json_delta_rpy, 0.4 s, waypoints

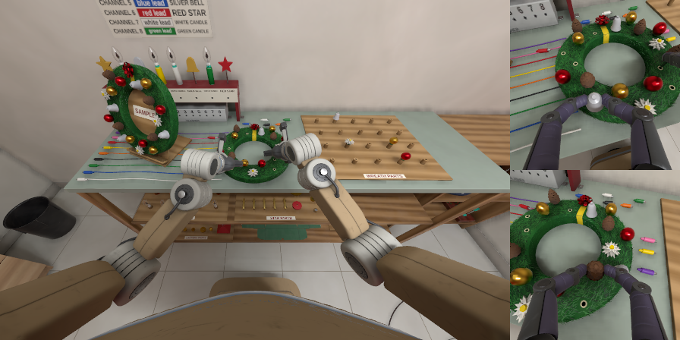R 575 -82 79, 69 16 -71, 22 -97 0, 22, tips 0 -19 145, 0 19 146. L 528 90 76, 69 -16 -71, -22 -98 0, 15, tips 0 16 145, 0 -16 146. Base. Head 0 50. Camera 100 0 541, 64 0 -77, 0 -100 0

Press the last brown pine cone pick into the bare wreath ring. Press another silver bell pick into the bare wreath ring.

{"right": {"position": {"x": -0.8, "y": 2.2, "z": -0.3}, "rotation": {"roll": -0.2, "pitch": 0.0, "yaw": -0.3}, "grip": 0.06, "thumb": {"thumb_x": 0.0, "thumb_y": 31.0, "thumb_z": -16.8}, "index": {"index_x": 0.0, "index_y": -46.9, "index_z": -31.0}}, "left": {"position": {"x": 0.0, "y": 0.0, "z": 0.2}, "rotation": {"roll": 0.1, "pitch": -0.2, "yaw": 0.3}, "grip": 0.01, "thumb": {"thumb_x": 0.0, "thumb_y": -30.4, "thumb_z": -17.6}, "index": {"index_x": 0.0, "index_y": 47.0, "index_z": -33.0}}, "base": {"forward": -0.4, "left": 0.7, "turn_left": 0.0}, "head": {"pan": 0.5, "tilt": -0.2}}
